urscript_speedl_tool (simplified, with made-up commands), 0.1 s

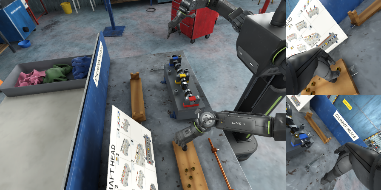R 164 520 1022, 0 100 0, -93 0 -36, 57, tips 13 -9 104, 13 85 105, 5 36 62, -8 34 55, -18 33 50. L 120 726 353, -6 100 -1, 98 6 20, 11, tips 13 -23 104, 13 -57 105, 6 -37 62, -8 -34 55, -18 -33 50. Base. Camera 773, -6 73 68, 100 9 0

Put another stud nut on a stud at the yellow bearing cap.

right: speedl(in_tool([0.000, 0.000, 0.000, 0.00, 0.00, 0.00]), a=5)
right: rq_move(75)
right: set_thumb([0.000, 0.000, 0.000])
right: set_index([0.000, 0.000, 0.000])
right: set_middle([0.000, 0.000, 0.000])
right: set_ring([0.000, 0.000, 0.000])
right: set_little([0.000, 0.000, 0.000])
left: speedl(in_tool([0.000, 0.006, 0.006, -0.01, -0.05, -0.56]), a=5)
left: rq_move(220)
left: set_thumb([0.000, 0.000, 0.000])
left: set_index([0.000, 0.000, 0.000])
left: set_middle([0.000, 0.000, 0.000])
left: set_ring([0.000, 0.000, 0.000])
left: set_little([0.000, 0.000, 0.000])
set_base([0.000, 0.000, 0.00])
